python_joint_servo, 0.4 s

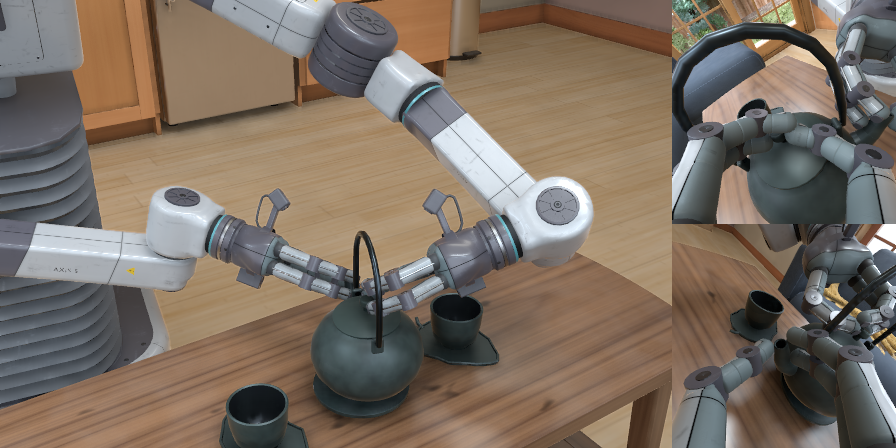R joints 55 -19 -87 54 -60 -29 152, 538 421 545, 62 75 -24, 73 -45 51, 12, tips 0 -18 146, 12 10 147, -12 13 147. L joints 71 54 -60 42 -42 105 118, 625 409 580, -19 -92 -34, -85 33 -42, 0, tips 0 10 130, 12 1 128, -12 -16 132. Torso joints 24. Camera 1283 122 1055, -82 32 -47, 37 93 -2
right.servo_j([0.960, -0.335, -1.512, 0.941, -1.056, -0.502, 2.650])
right.gripper.move(0.012)
right.move_thumb(0.000, -0.018, 0.146)
right.move_index(0.012, 0.010, 0.147)
right.move_middle(-0.012, 0.013, 0.147)
left.servo_j([1.239, 0.946, -1.042, 0.725, -0.733, 1.838, 2.055])
left.gripper.move(0.000)
left.move_thumb(0.000, 0.010, 0.130)
left.move_index(0.012, 0.001, 0.128)
left.move_middle(-0.012, -0.016, 0.132)
torso.move(0.024)

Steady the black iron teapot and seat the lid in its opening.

right.servo_j([0.962, -0.337, -1.511, 0.938, -1.054, -0.500, 2.649])
right.gripper.move(0.000)
right.move_thumb(0.000, -0.013, 0.144)
right.move_index(0.012, 0.008, 0.146)
right.move_middle(-0.012, 0.009, 0.146)
left.servo_j([1.243, 0.916, -1.056, 0.671, -0.745, 1.846, 2.028])
left.move_thumb(0.000, -0.001, 0.123)
left.move_index(0.012, 0.004, 0.125)
left.move_middle(-0.012, -0.001, 0.124)
